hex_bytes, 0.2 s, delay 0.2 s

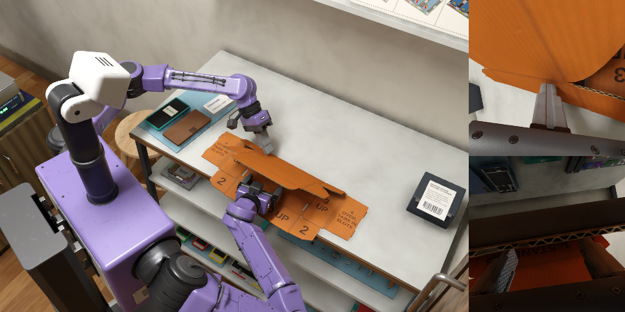R 93 1111 809, 39 42 82, -91 0 42, 90. L 105 1072 917, 41 77 -49, -48 64 60, 0. Base. Camera 1131, 0 77 64, 100 0 0

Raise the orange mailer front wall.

7FD7FE8048008008000B482882F8797097D17C2FFF800800800
